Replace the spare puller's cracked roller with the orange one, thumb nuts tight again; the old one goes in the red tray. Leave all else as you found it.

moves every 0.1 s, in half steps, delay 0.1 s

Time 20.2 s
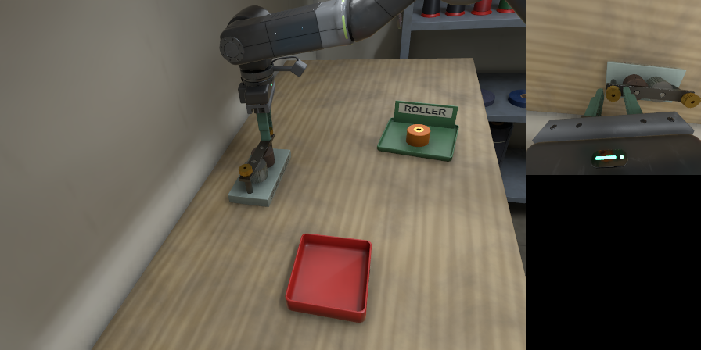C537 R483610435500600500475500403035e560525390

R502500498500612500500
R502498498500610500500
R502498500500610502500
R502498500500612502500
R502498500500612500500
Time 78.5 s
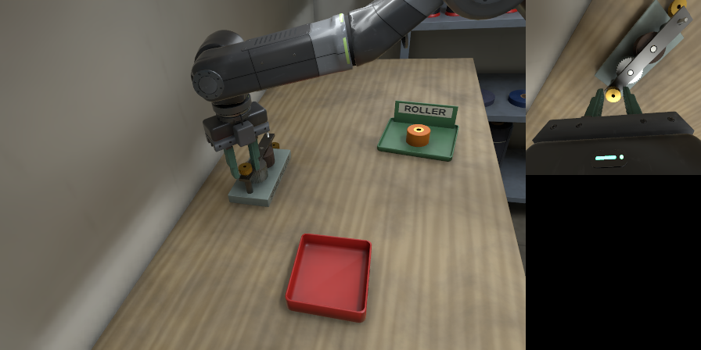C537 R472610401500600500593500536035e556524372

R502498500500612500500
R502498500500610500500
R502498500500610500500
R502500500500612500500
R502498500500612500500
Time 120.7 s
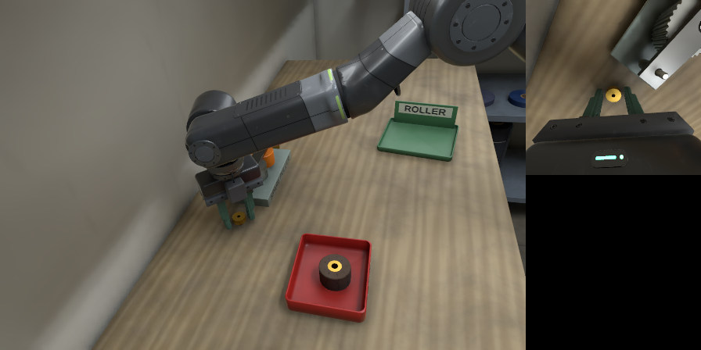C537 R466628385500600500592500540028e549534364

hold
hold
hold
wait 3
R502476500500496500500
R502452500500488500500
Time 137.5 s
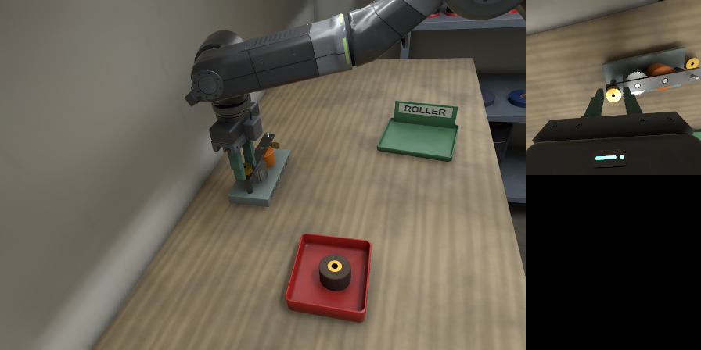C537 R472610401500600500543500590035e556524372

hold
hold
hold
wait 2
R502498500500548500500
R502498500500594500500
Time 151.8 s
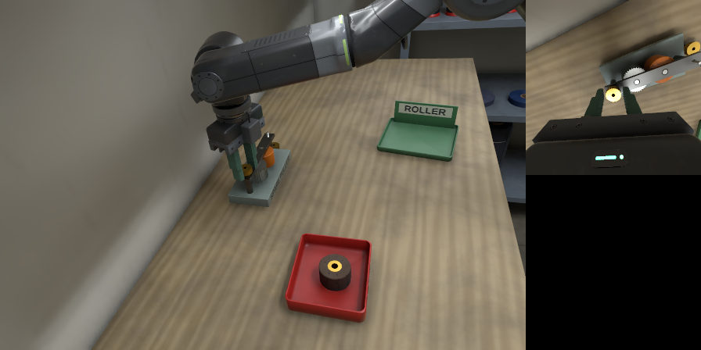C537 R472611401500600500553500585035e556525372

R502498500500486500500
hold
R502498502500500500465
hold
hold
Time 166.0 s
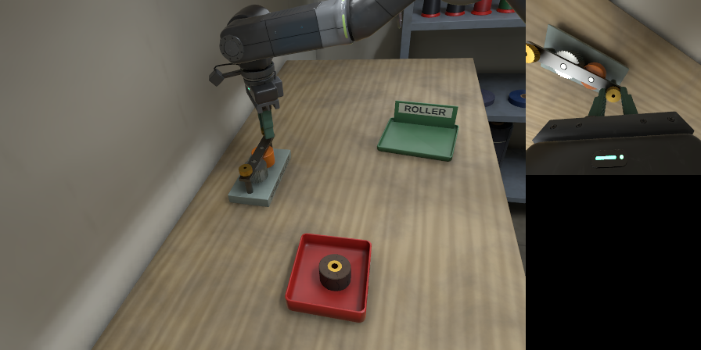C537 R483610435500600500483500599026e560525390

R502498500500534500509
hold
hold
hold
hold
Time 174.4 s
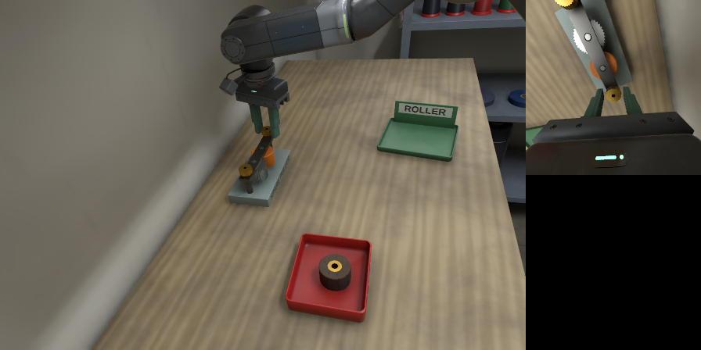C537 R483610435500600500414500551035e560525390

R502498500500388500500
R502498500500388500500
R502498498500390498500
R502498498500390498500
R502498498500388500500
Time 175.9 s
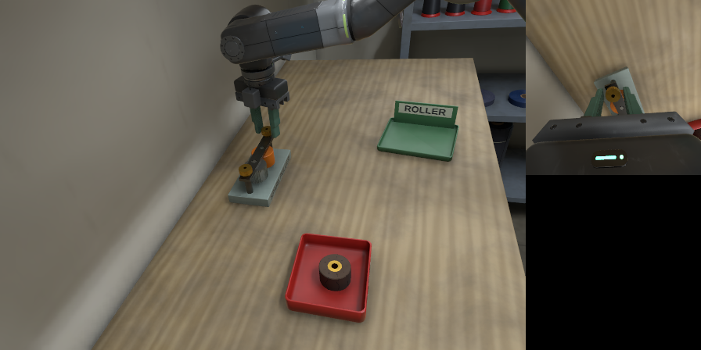C537 R483610435500600500585500448035e560525390

R502498500500390500500
R500498500500388500500
R502498500500388500500
R502498498500392500500
R502498498500410500500
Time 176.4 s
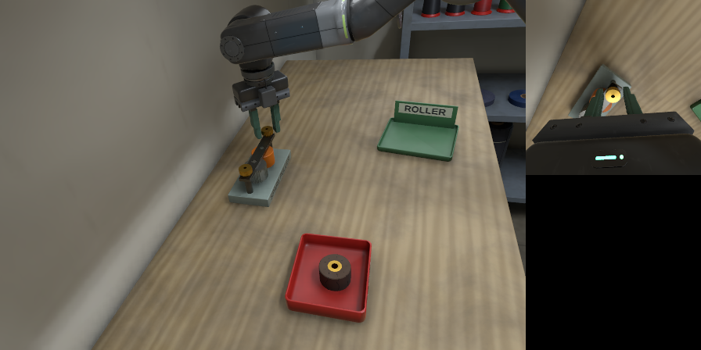C537 R483610435500600500588500548035e560525390

R502498498500432500500
R502498500500462500500
hold
hold
R502498498500500502465
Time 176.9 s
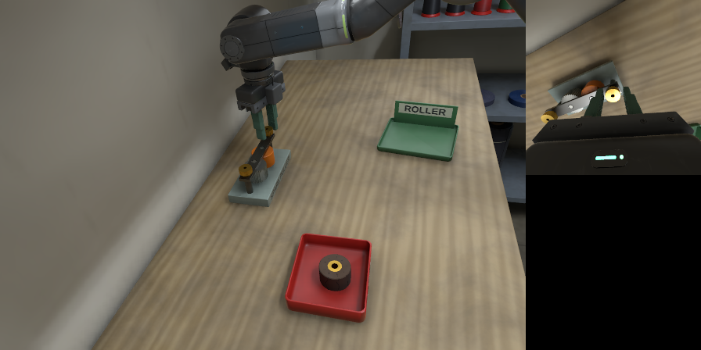C537 R483610435500600500561500579035e560525390

hold
hold
hold
hold
hold
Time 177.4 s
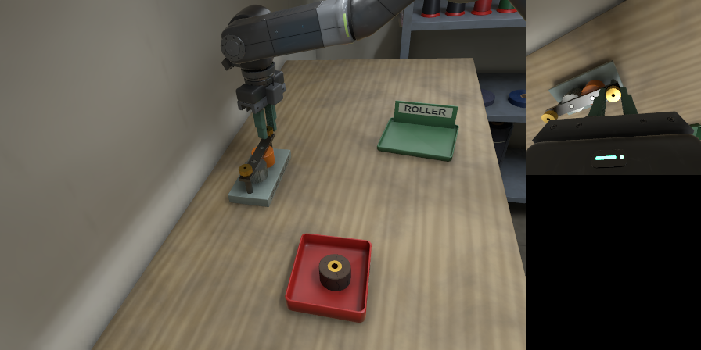C537 R483610435499600500561500580025e560524390

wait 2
R502500500500546500500
R502500500500594500500
R502500500500610500500
R502500500500610500500
R502500500500610500500
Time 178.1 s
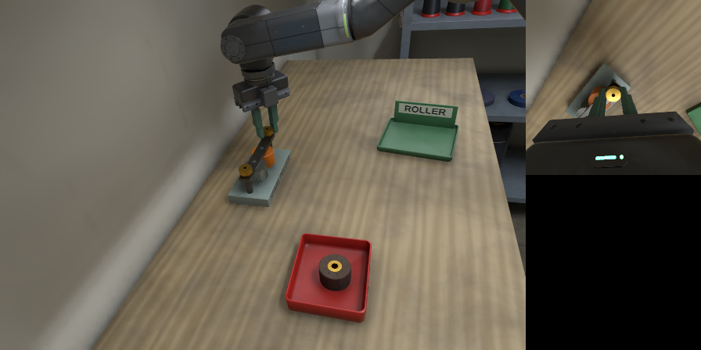C537 R483610435500600500593500536025e560524390

R502500500500612500500
R502500500500612500500
R502500500500612500500
R504500500500610500500
R504500500500610500500
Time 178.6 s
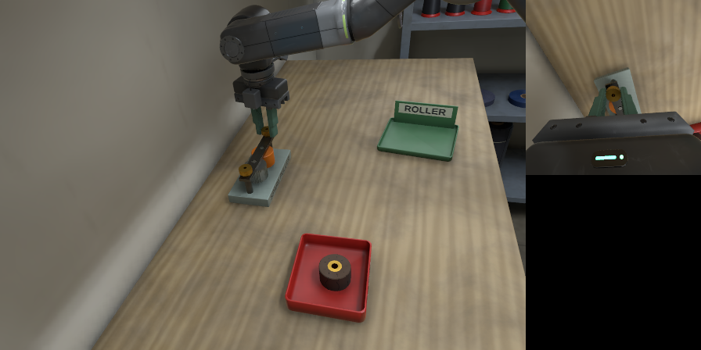C537 R483610435500600500578500438025e560525390

R504500500500612502500
R504500500500612502500
R504500500500612500500
R504500500500612500500
R504500500500610500500
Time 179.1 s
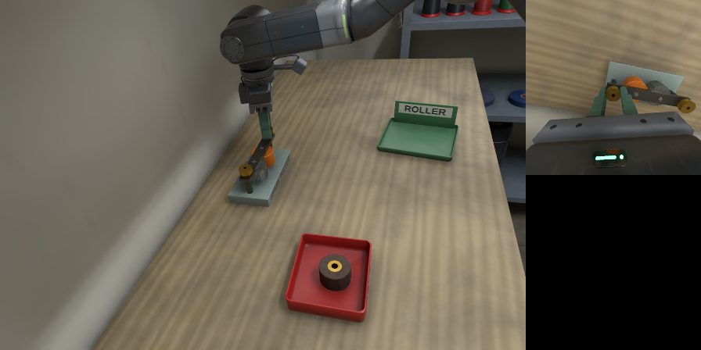C537 R483610435500600500485500401025e560525390

R504500500500610500500
R504500500500612500500
R504500500500612502500
R504500498500610502500
R504500498500610500500
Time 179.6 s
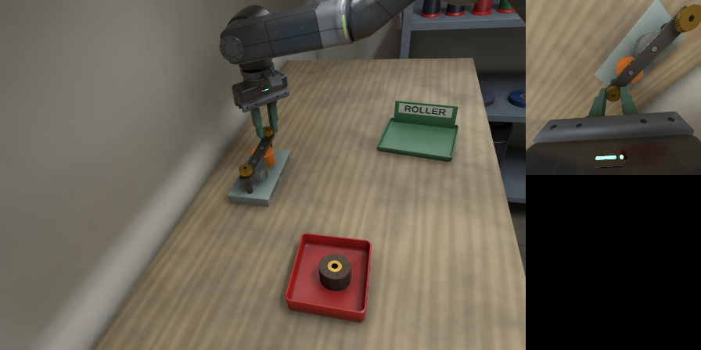C537 R483610435500600500407500463025e560525390

R502500498500612500500
R502500498500612502500
R502500498500612502500
R502500500500610502500
R502500500500610502500
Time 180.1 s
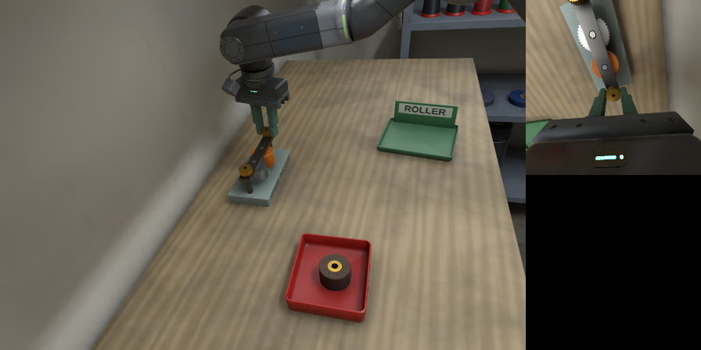C537 R483610435500600500422500562025e560525390

R502500500500608502500
R502500500500592502500
R502500500500570502510
R502500500500538502500
hold
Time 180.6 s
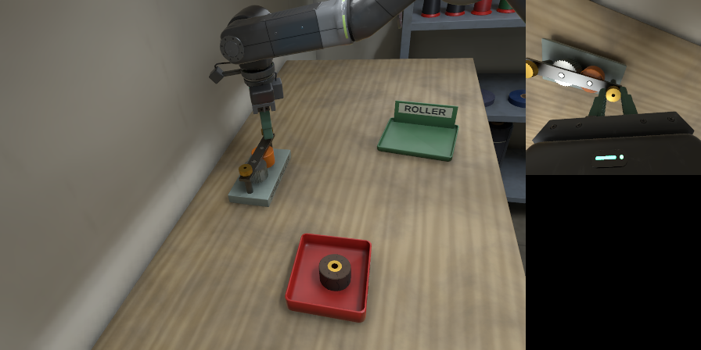C537 R483610435500600500498500600025e560525390

R500498500500502500500
hold
hold
hold
R502498498500454500500
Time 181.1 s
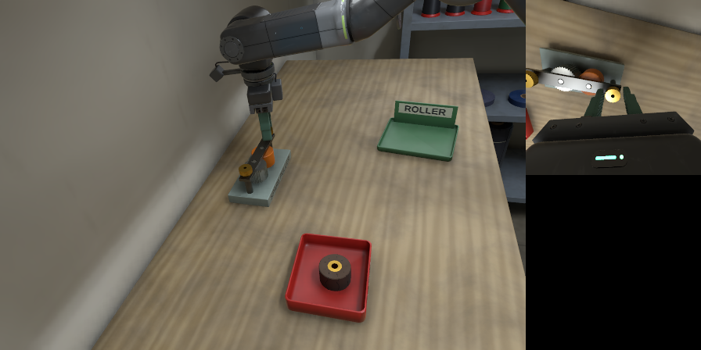C537 R483611435500600500504500600035e560525390

R502498498500406500500
R502498498500390500500
R502498500500390500500
R502498500500388500500
R502498500500388500500
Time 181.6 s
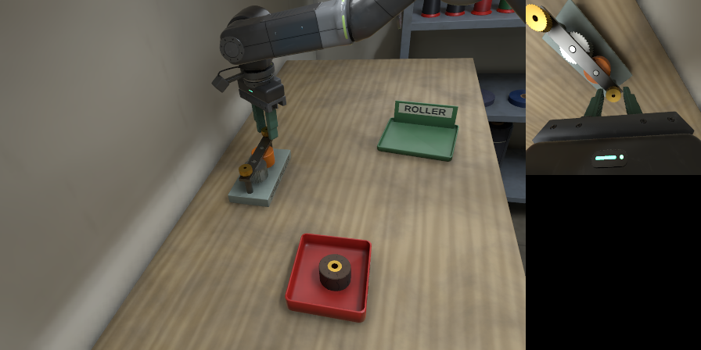C537 R483611435500600500435500576035e560525390

R502498500500390500500
R502498498500390500500
R502498498500388500500
R502498500500388500500
R502498500500390500500
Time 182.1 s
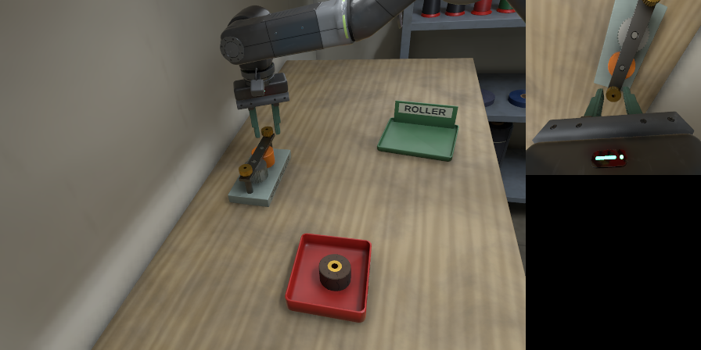C537 R483610435500600500402500481035e560525390

R502498500500390500500
R502498498500388500500
R502500498500388500500
R502500500500390500500
R502498500500390500500
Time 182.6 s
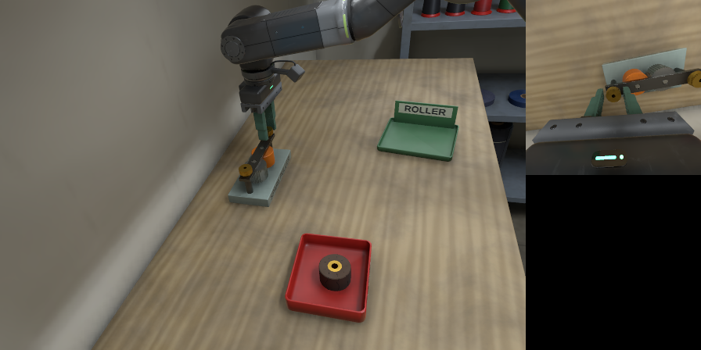C537 R483611435500600500467500406035e560525390

R502498500502388500500
R502498498502388500500
R502498498500390500500
R500498500500390500500
R502498500500388500500
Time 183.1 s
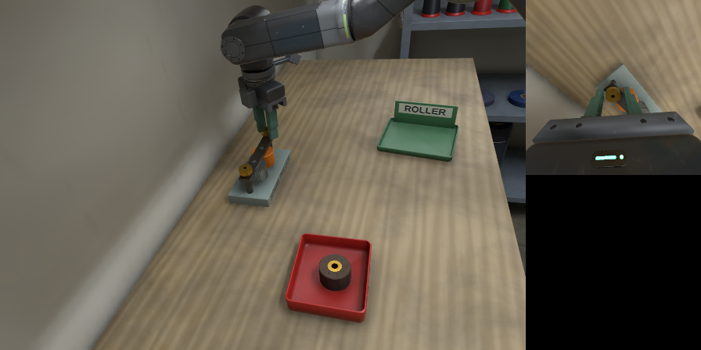C537 R483610435500600500565500424035e560525390

R502498500500388500500
R502498500502390500500
R502500500502390500500
R502498498500388500500
R502498498500392500500
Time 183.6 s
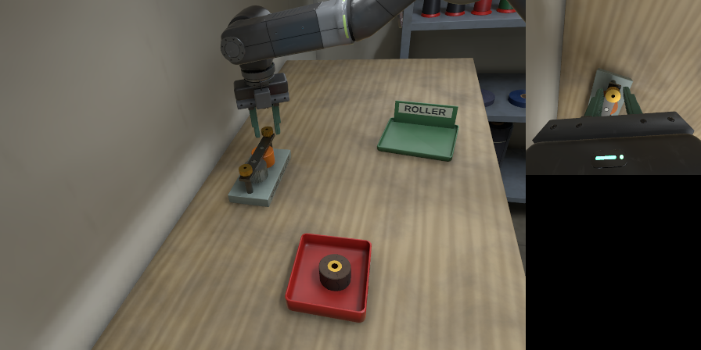C537 R483611435500600500598500518035e560525390

R502498500500410500500
R502498500500432500500
R502498500500462500500
R502498498500486500500
hold
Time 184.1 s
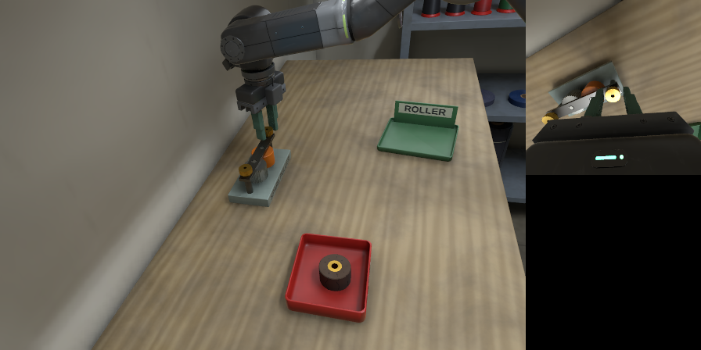C537 R483611435500600500561500579035e560525390

R502498498500500500465
hold
hold
hold
hold
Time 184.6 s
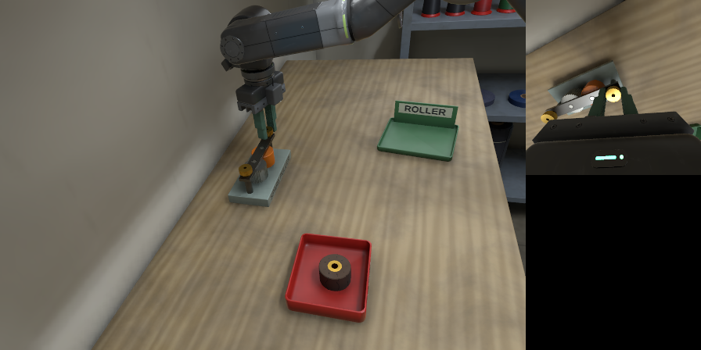C537 R483610435500600500560500580026e560525390

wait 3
R502498500500548500500
R502498500500594500500
R502498500500610500500
R502498500500610500500
R502498500500610500500
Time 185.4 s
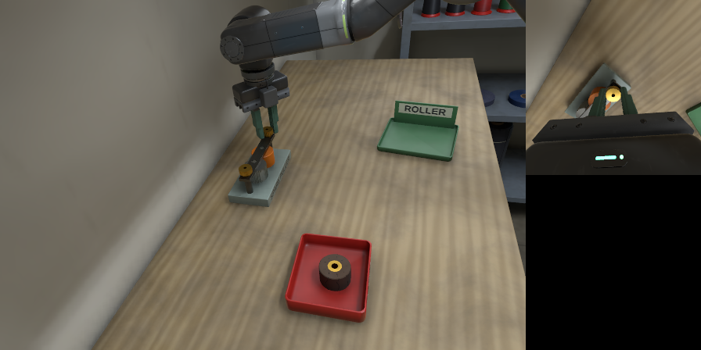C537 R483610435500600500593500536025e560525390

R502498500500612500500
R502498500500612500500
R502498500500612500500
R504498500500610500500
R504498500500610500500
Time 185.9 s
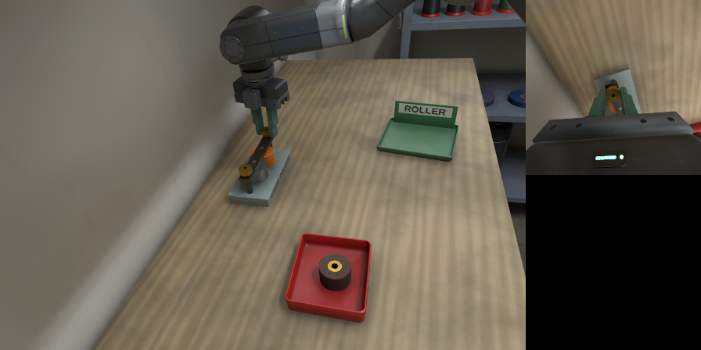C537 R483611435500600500578500438025e560525390

R504498500500612500500
R504498500500612500500
R504498500500612500500
R504498500500612500500
R504498500500610500500
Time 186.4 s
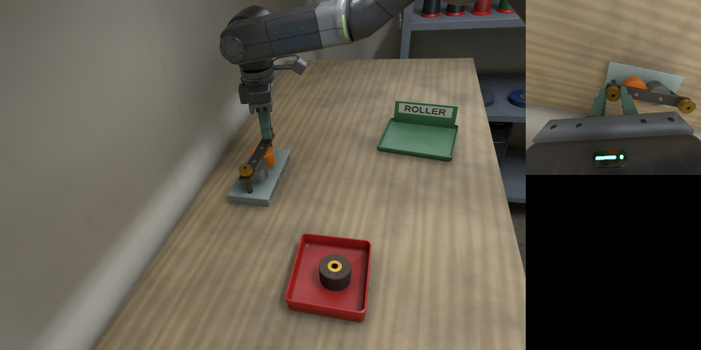C537 R483611435500600500485500401025e560525390

R504498500500610500500
R504498500500612500500
R504498500500612500500
R504498498500610500500
R504498498500610500500
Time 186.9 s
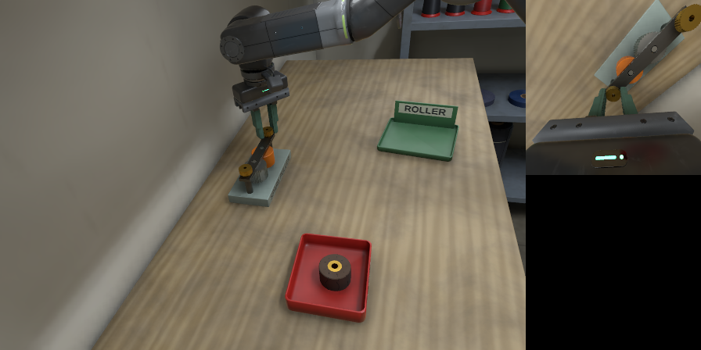C537 R483611435500600500407500463025e560525390

R502498498500612500500
R502498498500612500500
R502498498500612500500
R502498500500610500500
R502498500500610500500
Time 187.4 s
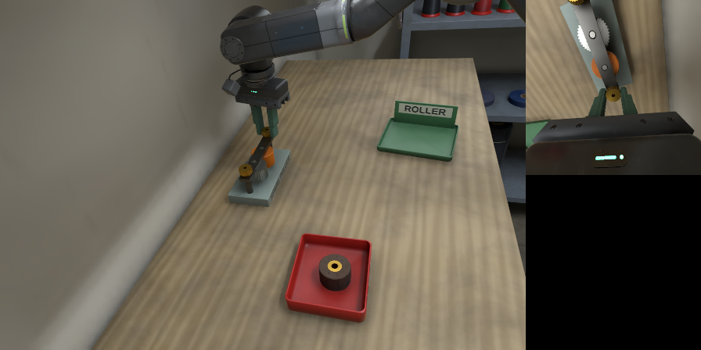C537 R483611435500600500422500562025e560525390

R502498500500608500500
R502498500500592500500
R502498500500570500510
R502498500500538500500
R502498500500512500500
